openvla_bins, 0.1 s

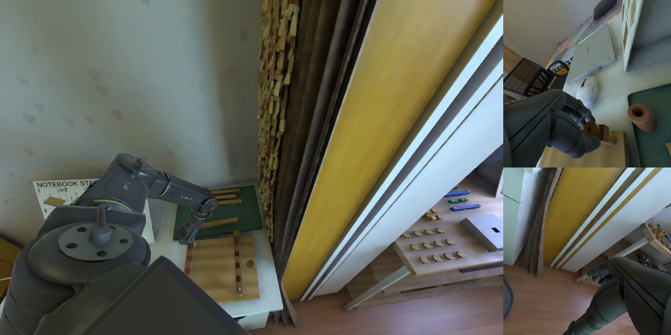R 312 679 540, -3 77 63, 31 -60 74, 81, tips 13 -10 103, 18 89 104, 3 90 105, -11 90 102, -24 88 86. L -244 281 794, 0 71 70, 76 -46 46, 17, tips 12 -24 104, 20 -54 105, 5 -53 105, -8 -36 47, -18 -35 42. Base. Head 35 45. Camera 1596, 0 -71 -70

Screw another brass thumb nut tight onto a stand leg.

128 128 128 128 128 128 255 128 128 128 128 128 128 128 128 128 128 128 128 128 128 128 128 128 128 129 125 125 7 127 134 130 129 124 129 128 125 130 128 128 128 128 128 128 128 128 128 128 128
